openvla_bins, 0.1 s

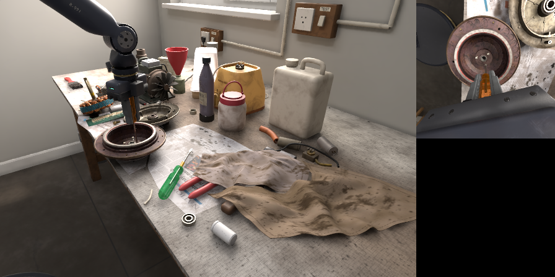R -221 -61 789, 0 87 49, 48 -43 76, 19. Base. Camera 461, 0 -87 -49

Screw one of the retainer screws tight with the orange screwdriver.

128 128 128 128 167 151 0 128 128 128
